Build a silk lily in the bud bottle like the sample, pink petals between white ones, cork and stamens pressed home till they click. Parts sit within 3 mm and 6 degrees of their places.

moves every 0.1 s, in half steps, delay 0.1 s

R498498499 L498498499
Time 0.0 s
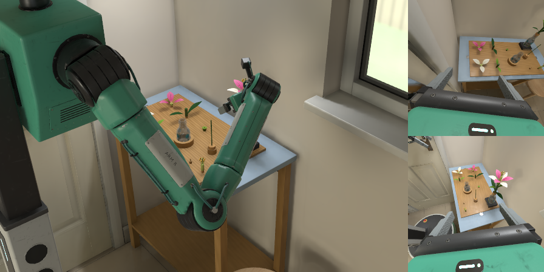C534 R512714620472561574587484546110e484722508 L376737723568563537547502412110e325737617

B498496499
B494487495
B488475491
B482464487
L502492486 B477455483
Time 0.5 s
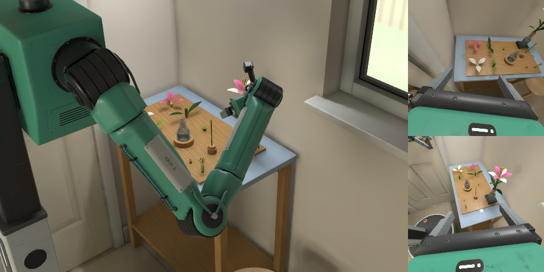C534 R515714607474562574588484544110e484722494 L382737713569564535544502410110e328736608

B474449480
B472446480
B473447480
B475451482
B478458484
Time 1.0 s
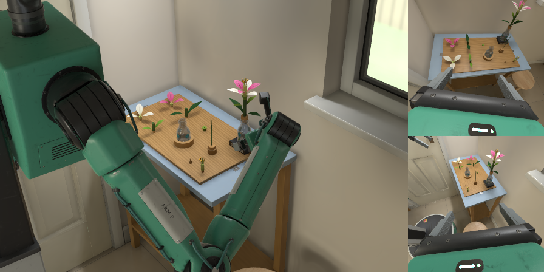C534 R523714563480561577591484537110e484722455 L398736679571563531538502407110e336737580

B483466487
B489477491
B495489496
hold
hold
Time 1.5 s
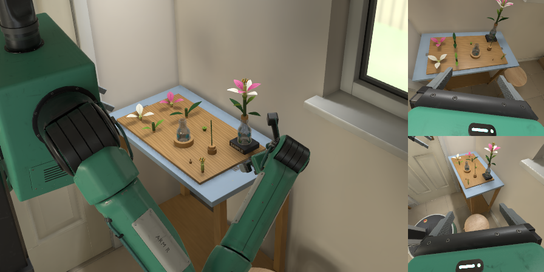C534 R525714548482561577592484534110e483722441 L403736667572564529535502406110e339737570

hold
hold
hold
hold
hold
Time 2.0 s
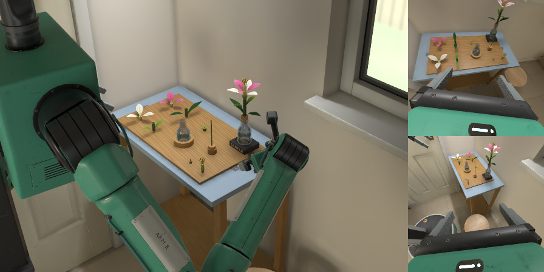C534 R525714548482561577592484534110e483722441 L403736667572563528535502406110e339737570

hold
hold
L502498501502502501500
L512496501507504504500
L525496507513508506500
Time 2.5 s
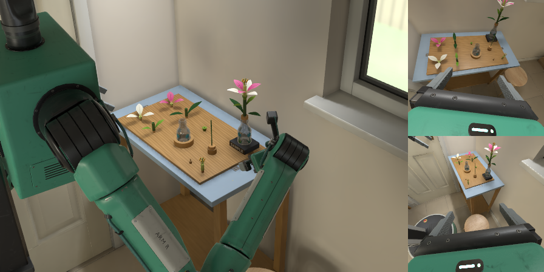C534 R525714548482561577592484535110e483722441 L404736668571564529534505406110e339737571

L537496511517514507500e519506522
L546494513522518510500e527508531
L558490515529520515500e527510535
L568484517535524516500e530508542
L578478518540528520500e536506550
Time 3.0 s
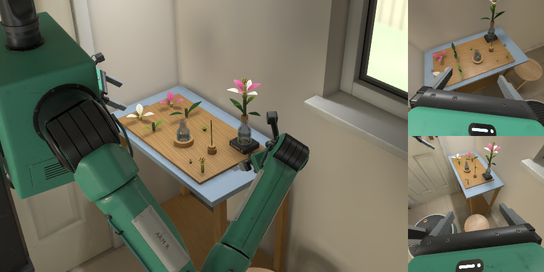C534 R525714548482561577592484535110e483722441 L421734673569565532511534407110e345739579

L586470519548530522500e540506555
L592462520555534524500e544504558
L596452519561536528500e548500564
L601440517566536531500e551496569
L604428513574538534500e554492572
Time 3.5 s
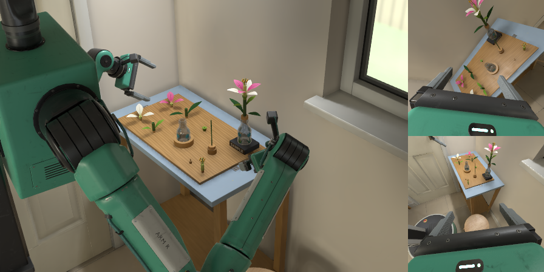C534 R525714548482561577592484534110e483722441 L445724678565562544474572436110e357739596

L605414512581538536500e555488576
L608396508589536536500e556480579
L612374503598534535500e559472586
L615346498610534532500e557464591
L619316484624534525500
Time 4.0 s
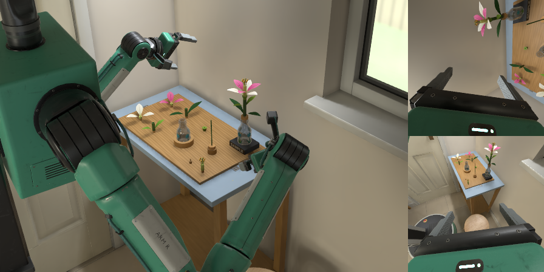C534 R525714548482561577592484534110e483722441 L480687680568527568437569535110e373733619

L616300465631532515500
L602310444626530505500
L584330424618530501500
L568356409612528501500
L554386399608528500500
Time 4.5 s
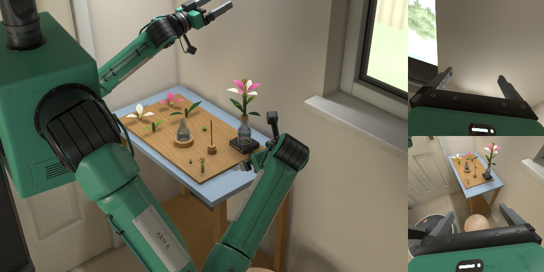C534 R525714548482561577592484534110e482722441 L505642662584463540452485587110e382715644

L542414391606526499500
L532442389606526499500
L523470392604524501500
L514498402599524502500
L503522416595524502500
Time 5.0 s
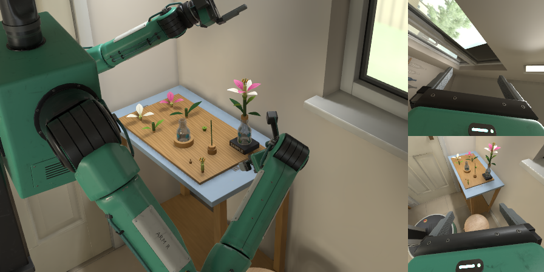C534 R525714548482561577592484534110e482722441 L513632633587456477468415543110e383697660

L495542432590522505500e490432543
L487556451586522506500e486430542
L480566469581524507500
L475572486574522509500
L470574502566522511500e483446524
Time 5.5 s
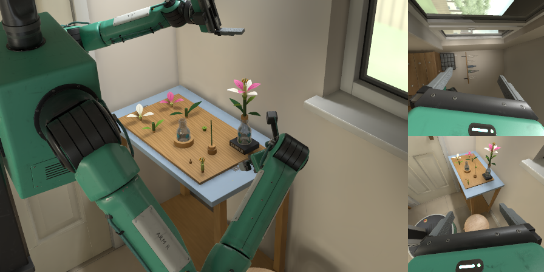C534 R525714549482561577592484535110e483722441 L510648624580491441475405481110e378680670

L465572513559520511500e484450520
L463566521553518511500e485456516
L461560526547518511500e486462513
L462552531540516512500e487466511
L464544531534514512500
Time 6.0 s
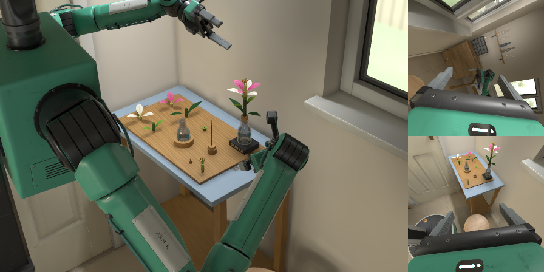C534 R525714549482561577592484535110e482722441 L501666630568530433478422442110e372668674

L469536527528512510500
L473528521523508509500
L479520517515506506500
L484512512509504505500
L493504504506502502500
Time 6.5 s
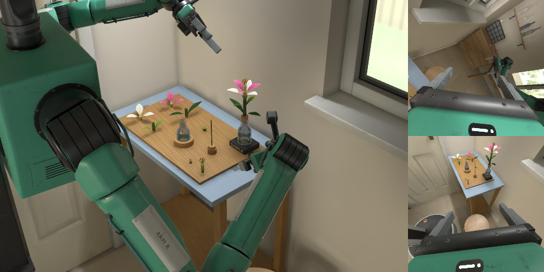C534 R525714549482561577592484535110e482722441 L494674637560547436478432430110e370664675

hold
hold
hold
hold
L497494497
L497494495
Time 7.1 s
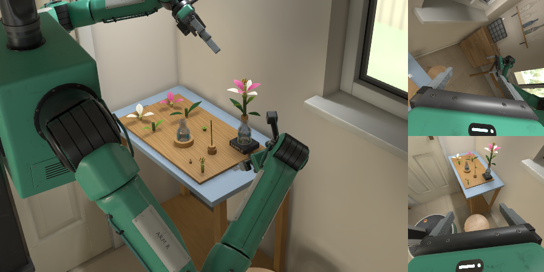C534 R525714549482561577592484535110e483722441 L494673636560547436478433430110e370664675

hold
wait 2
R499500498 L499500498
R499506498e501506502 L499506498e504502501
R499514498e501516502 L499514498e504512501
R499524498e503526503 L498522499e504526499
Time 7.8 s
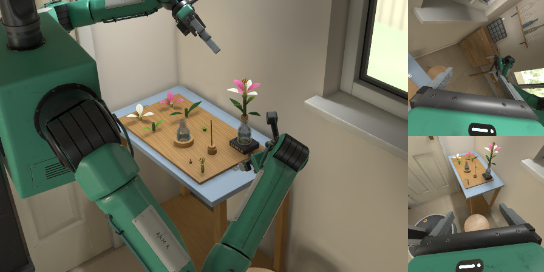C534 R525715548482561577592484535110e482724440 L495674636561547436478433429110e369665676

R499532498e503536503 L499532498e506536500
R498540499e501542502 L499540498e504542499
R498546499e499544502 L497548497e504546499
R499550498e498544501 L497552497e502548499
R499546498e499542502 L497546497e504546499
